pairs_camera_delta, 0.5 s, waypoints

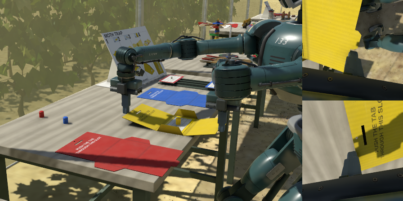R -95 36 1411, -3 95 32, 92 15 -36, 0. L 242 94 1282, -1 95 31, 92 13 -36, 0. Base. Camera 503, 2 -95 -30

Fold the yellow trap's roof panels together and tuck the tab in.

R: position x=-1 y=+17 z=+5 rotation rx=-0.1 ry=+0.0 rz=-0.4 | L: position x=-1 y=+8 z=+3 rotation rx=+0.1 ry=-0.2 rz=+0.3 | base forward=+0 left=+0 turn_left=+0.0
